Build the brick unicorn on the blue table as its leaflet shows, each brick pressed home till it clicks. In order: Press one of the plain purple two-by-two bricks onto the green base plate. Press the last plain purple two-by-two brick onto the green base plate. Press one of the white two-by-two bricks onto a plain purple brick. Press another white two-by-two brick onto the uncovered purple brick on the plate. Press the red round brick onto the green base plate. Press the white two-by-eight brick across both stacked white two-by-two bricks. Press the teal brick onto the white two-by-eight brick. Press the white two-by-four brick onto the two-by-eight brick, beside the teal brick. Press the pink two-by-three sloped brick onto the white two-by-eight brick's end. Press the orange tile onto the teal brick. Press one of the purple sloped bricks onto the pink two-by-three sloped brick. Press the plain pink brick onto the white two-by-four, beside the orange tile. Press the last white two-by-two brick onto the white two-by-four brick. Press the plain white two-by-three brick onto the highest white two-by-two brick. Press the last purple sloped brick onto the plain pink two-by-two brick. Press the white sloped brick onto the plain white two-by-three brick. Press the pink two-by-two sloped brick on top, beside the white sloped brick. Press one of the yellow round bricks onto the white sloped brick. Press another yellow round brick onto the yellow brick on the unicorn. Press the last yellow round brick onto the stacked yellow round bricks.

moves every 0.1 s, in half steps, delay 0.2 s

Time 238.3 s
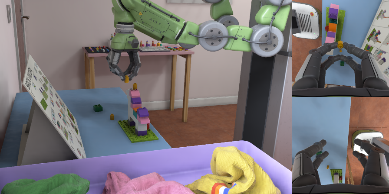C518 R475581614500600500595500531071t518457646i518544647m482543647r482457647e549542611 L484567527499600500413499451009t519512646i518487646m482495643r482505642e557531521

L516520526500476500500t500477488m500524485
L507522510i500533481r500476486
L504516503502498499500r500477486
hold
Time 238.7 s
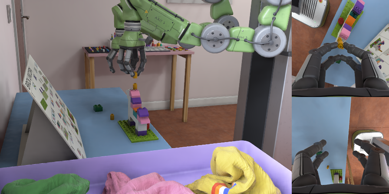C518 R475581614500600500595500531071t518457646i518544647m482543647r482457647e549542611 L489568537499600499433499426009t519512646i518487646m482495643r482505642e560534525

hold
hold
hold
hold
hold
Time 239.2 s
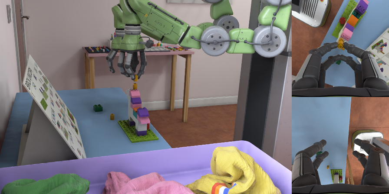C518 R475581614500600500595500531071t518457646i518544647m482543647r482457647e549542611 L489570538500600500433500426009t519512646i518487646m482495643r482505642e560536525

L501502497
L500506496
L501506497
L502506499e500500500
L502506499e500496500
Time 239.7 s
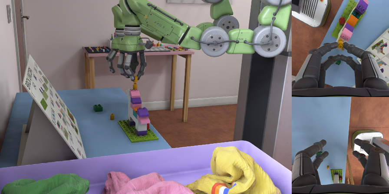C518 R475581614500600500595500531071t518457646i518544647m482543647r482457647e549542611 L489571538500600500433500426009t519512646i518487646m482495643r482505642e560536525

L502504499e502496499
Re498502501 L504504498e502498499
L504506498e500502500
Le498504501
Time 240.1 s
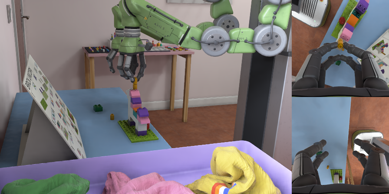C518 R475581614500600500595500531071t518457646i518544647m482543647r482457647e549542611 L489573538500600500433500426009t519512646i518487646m482495643r482505642e560536525

hold
hold
L504508498
L504512498
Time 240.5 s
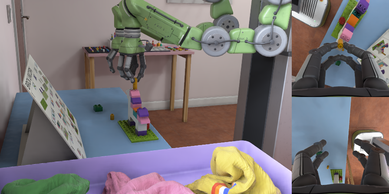C518 R475581614500600500595500531071t518457646i518544647m482543647r482457647e549542611 L489573538500600500433500426009t519512646i518487646m482495643r482505642e561536525

L504510498
hold
hold
L504506498t500488495i500518493m500513494r500487494
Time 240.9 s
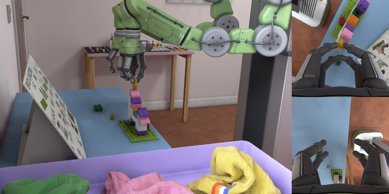C518 R475581614500600500595500531071t518457646i518544647m482543647r482457647e549542611 L489574538500600500433499426009t519512645i518487646m482495643r482505642e561536525

R502498499 L504504498500500500500t500501500i500501500m500501500r500499500
L504502498i500499500m500499500r500501500
Re500502500 L504498498t500501500i500499500r500501500e504492500
Re498504501 Lt500502499i500499499m500499499r500501499e504488500
L502492499t500502500i500498500m500498500r500502500
L502482499t500509501i500492500m500488502r500511502
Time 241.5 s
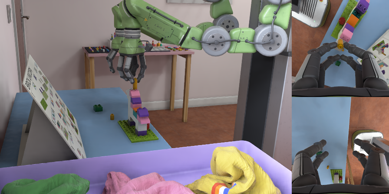C518 R475581614500600500595500530071t518457646i518544647m482543647r482457647e548543611 L489573538500600499433499426014t519515646i518484646m482493643r482507643e561536525

L500470500t500514501i500486501m500481503r500519503
L496472505500506500500t500518501i500483501m500477503r500523503
L483480511500512500500t500512500i500487500m500482501r500518501
L467502522500520500500
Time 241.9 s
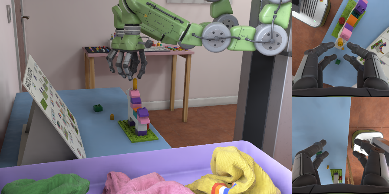C518 R475581614500600500595500531071t518457646i518544647m482543647r482457647e548543611 L488570538500600500433499426035t519526647i518475647m482479646r482521646e561532525

L453524532500528500500m500495500r500505500
L447546537501530502500
L445562538501530502500
L453578534501528502500
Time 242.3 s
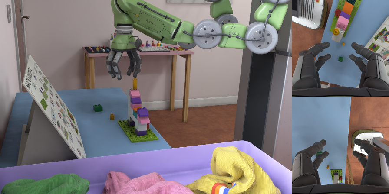C518 R475581614500600500595500531071t518457646i518544647m482543647r482457647e548543611 L480572543501600499421500438054t519535647i518465646m482465646r482535646e554530528

L460590528501526502500
L470596520502518504500
L481592515502512504500
L492576506
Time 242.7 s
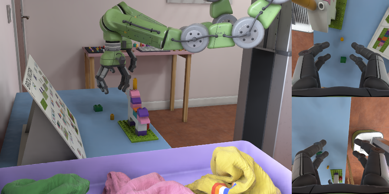C518 R475581614500600500595500531071t518457646i518544647m482543647r482457647e549543611 L470589550501600499411501455055t519535646i518465646m482465646r482535646e545534532

L498554501502502504500
L502534499
L502518499
hold
